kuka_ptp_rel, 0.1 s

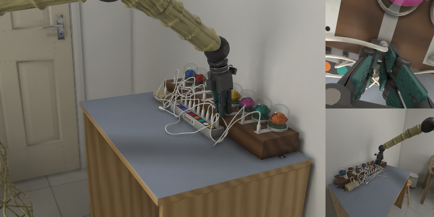R joints 104 21 43 67 -62 -48 22, 977 -180 93, 20 5 -98, 21 -98 0, 11. Torso joints 711. Base. Camera 457 -1414 591, 22 91 -35, 97 -23 1

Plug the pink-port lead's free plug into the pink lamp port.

PTP_REL {A1 0.56, A2 -0.04, A3 0.10, A4 -0.02, A5 0.52, A6 -0.94, A7 -0.33}
GRIP(0.4)
